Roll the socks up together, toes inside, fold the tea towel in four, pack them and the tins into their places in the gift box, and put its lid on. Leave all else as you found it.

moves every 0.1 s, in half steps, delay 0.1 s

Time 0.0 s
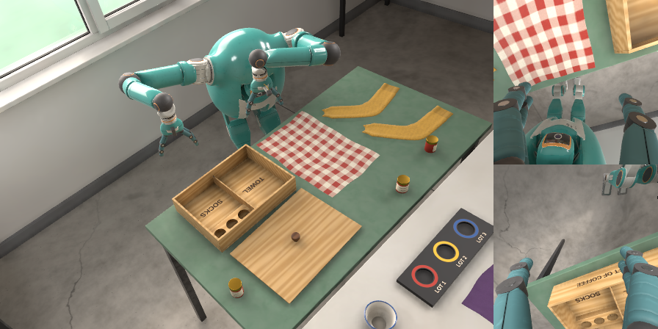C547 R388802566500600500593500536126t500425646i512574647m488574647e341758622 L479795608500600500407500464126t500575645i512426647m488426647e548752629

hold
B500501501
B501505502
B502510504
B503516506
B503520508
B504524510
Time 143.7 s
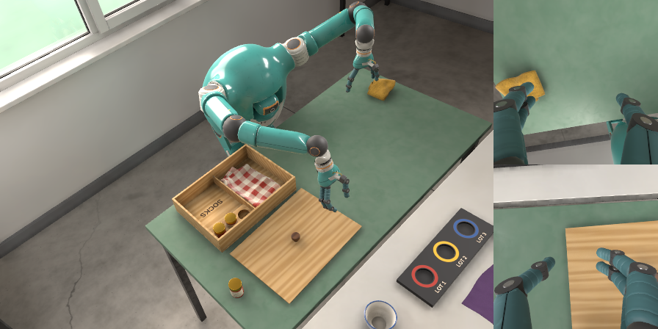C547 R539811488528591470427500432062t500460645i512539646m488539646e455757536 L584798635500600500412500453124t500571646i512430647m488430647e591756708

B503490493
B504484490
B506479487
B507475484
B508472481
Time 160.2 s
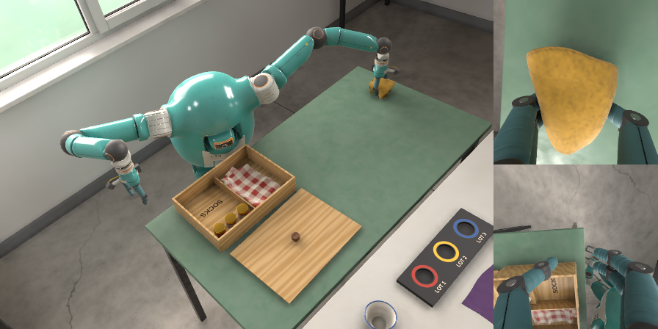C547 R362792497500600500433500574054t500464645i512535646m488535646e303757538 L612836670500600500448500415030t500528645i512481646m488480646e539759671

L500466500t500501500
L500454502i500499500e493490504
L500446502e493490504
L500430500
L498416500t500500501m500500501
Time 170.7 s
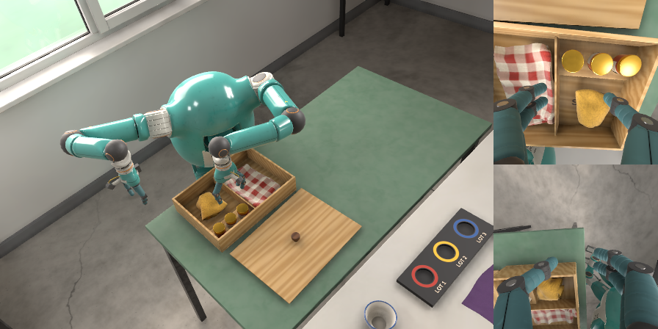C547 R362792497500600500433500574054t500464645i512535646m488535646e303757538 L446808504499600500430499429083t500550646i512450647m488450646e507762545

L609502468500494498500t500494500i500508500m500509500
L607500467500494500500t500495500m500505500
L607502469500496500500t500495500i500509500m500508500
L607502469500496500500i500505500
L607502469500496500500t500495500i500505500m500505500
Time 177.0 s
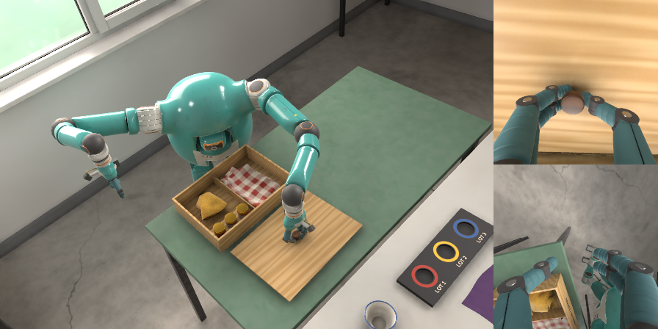C547 R340792508500600500446500584054t500464645i512535646m488535646e289757557 L500832468500600500427500431013t500515643i512487645m488483645e517776540

L500458500
L500450500
L500436502
L498426501
L495426505
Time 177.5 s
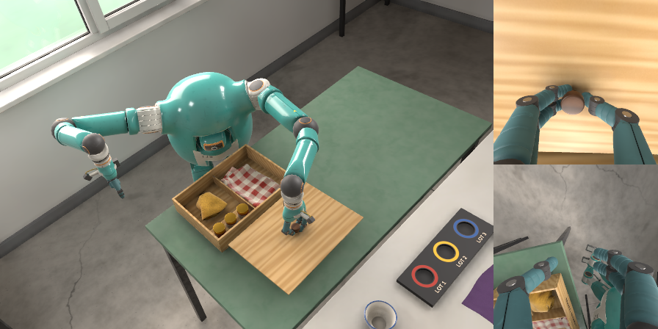C547 R340792508500600500446500584054t500464645i512535646m488535646e289757557 L500821468500600500427500431013t500515643i512487645m488483645e516771540

L489432512
L472452528
L456472545
L443488554
L437494561
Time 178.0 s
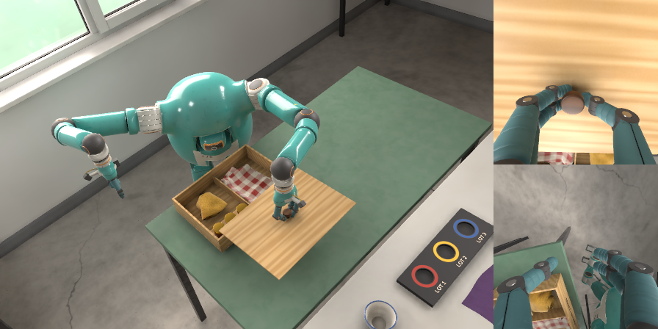C547 R340792508500600500446500584054t500464645i512535646m488535646e289757557 L494807474500600500427500431013t500515643i512487645m488483645e518764543

L434498564500502500500
L434498564
L433496561m500522491
L433498561
L433498561502502500500
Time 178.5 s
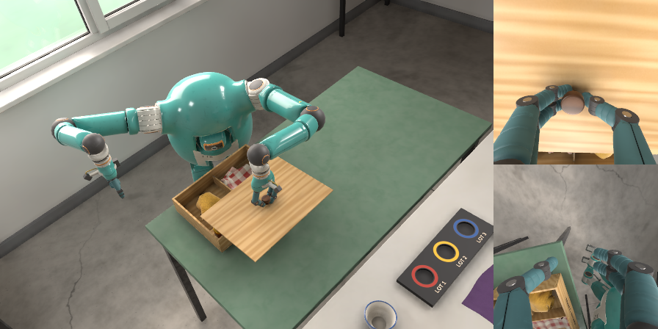C547 R340792508500600500446500584054t500464645i512535646m488535646e289757557 L474806492501600499427500432013t500515643i512487645m488483645e523764546

L434496564
L434496564
L433498561e484488492
L433498561e476486488
L435498562e473492485
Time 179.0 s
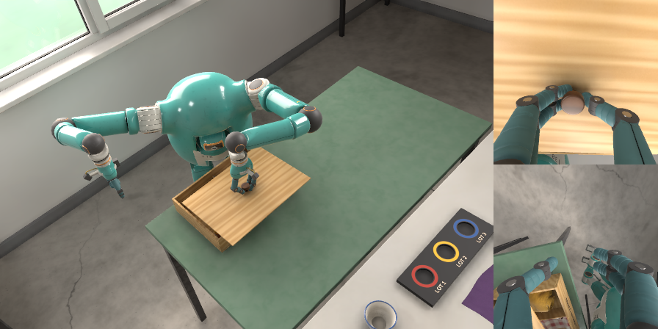C547 R340792508500600500446500584054t500464645i512535646m488535646e289757557 L456806509500600499426500433013t500515643i512487645m488483645e520762544

L443500554e471494484
L453504546500502500500e476494488
L472514528e485500492
L489522510
L498514501
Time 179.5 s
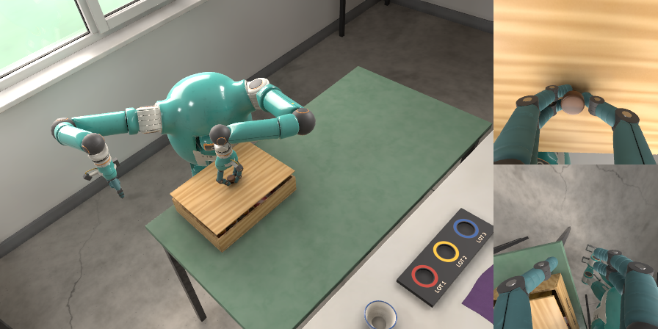C547 R340792508500600500446500584054t500464645i512535646m488535646e289757557 L443809520501600499426500433013t500515643i512487645m488483645e514761541

L500504500502500500500
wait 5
L500498500
hold
hold
hold
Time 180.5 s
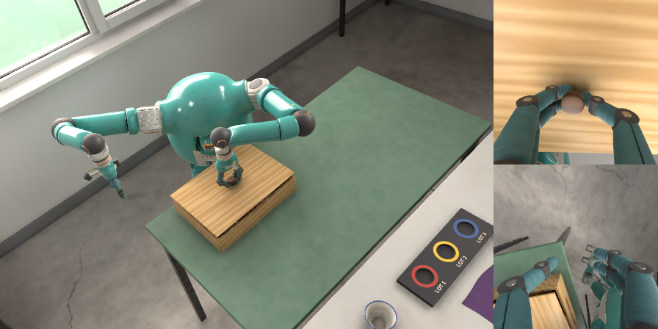C547 R340792508500600500446500584054t500464645i512535646m488535646e289757557 L443811520500600500426500433013t500515643i512487645m488483645e514762540

L500500500
L500504500502500500500
L500506502502502500500
L500506502502502500500
L500508500
L500510500
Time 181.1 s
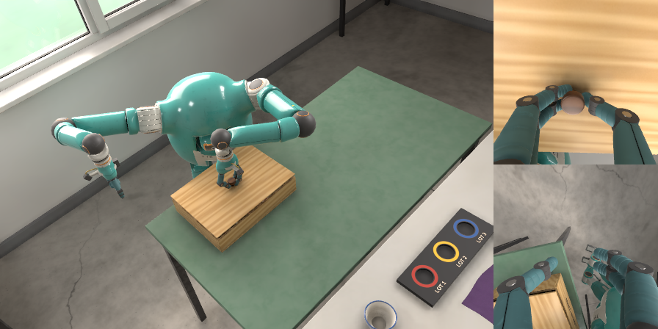C547 R340792508500600500446500584054t500464645i512535646m488535646e289757557 L443813521500600501425501434013t500515643i512487645m488483645e514764540

L500510500
L500506500
L500504502t500478490m500522490
L500504502
L500502500
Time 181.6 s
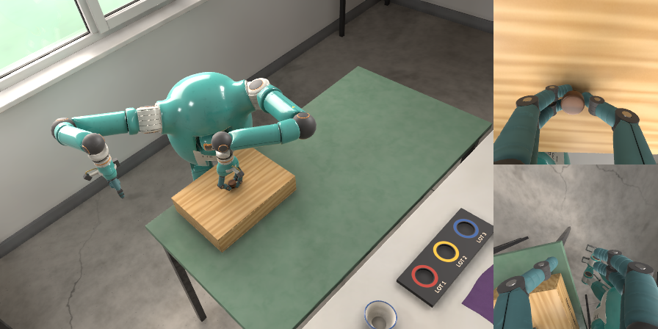C547 R340792508500600500446500584054t500464645i512535646m488535646e289757557 L443815520500600501425501434013t500515643i512487645m488483645e514765540

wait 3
L500504500t500487495i500509497m500514495
Lt500498499i500502499m500503499
Lt500501500i500499500m500499500
Lt500503500i500497500m500497500
Lt500503500i500496500m500496500
Lt500507501i500491501m500493501
Lt500519502i500479502m500482502
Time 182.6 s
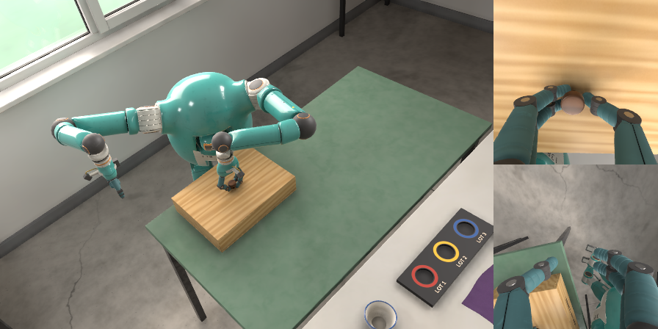C547 R340792508500600500446500584054t500464645i512535646m488535646e289757557 L443816520500600501425500434018t500518643i512485644m488481645e515766540

Lt500522502i500476502m500479502
Lt500522501i500477501m500479501
Lt500515500i500482500m500484500
L502502500t500503500i500490500m500492500
L501492502t500492500i500504501m500504501
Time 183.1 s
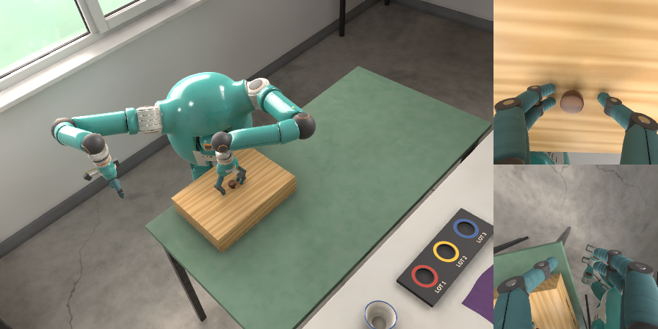C547 R340792508500600500446500584054t500464645i512535646m488535646e289757557 L443816520500600501425501434066t500543645i512460646m488460646e514765540

L501478502t500479498i500518499m500517499
L500462500t500471493i500526496m500525496
L504454501t500500501i500501500m500501500
L516452504t500510502i500493501m500494501
L531452508
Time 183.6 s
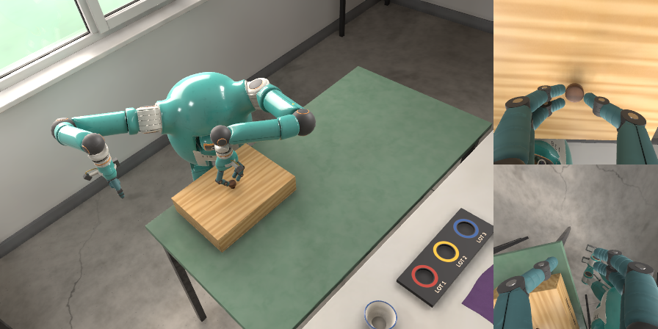C547 R340792508500600500446500584054t500464645i512535646m488535646e289757557 L444807521500600501425501434033t500524643i512474645m488474645e514762541

L549456510i500495501m500495501
L561458513e544474538
L564458514e549460550
L552464513e540464545
L527480507
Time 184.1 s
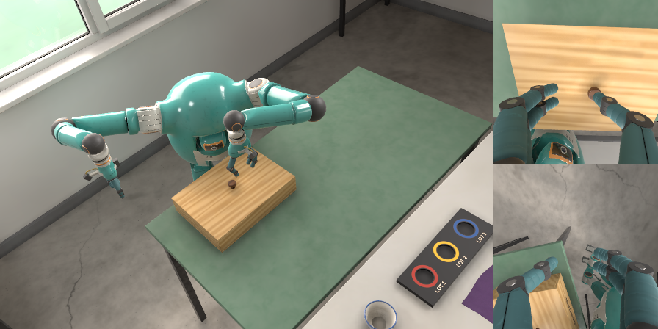C547 R340792508500600500446500584054t500464645i512535646m488535646e289757557 L458795524500600501425500434052t500535645i512466646m488466647e524754550

hold
hold
hold
hold
hold
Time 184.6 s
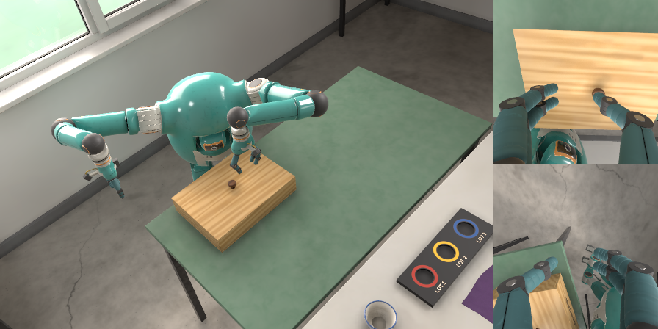C547 R340792508500600500446500584054t500464645i512535646m488535646e289757557 L460794525500600502425501434052t500535645i512466646m488466647e527752553

hold
hold
hold
hold
hold
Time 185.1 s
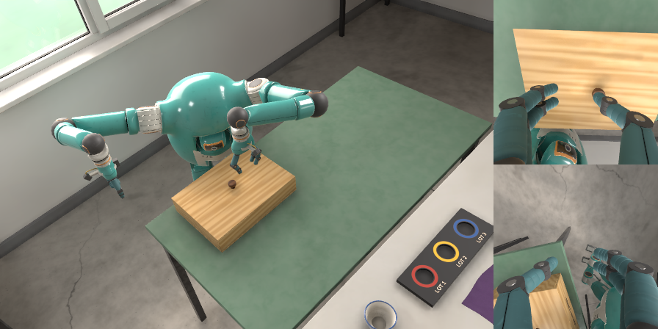C547 R340792508500600500446500584054t500464645i512535646m488535646e289757557 L460794525500600502425501434052t500535645i512466646m488466647e527752553

done
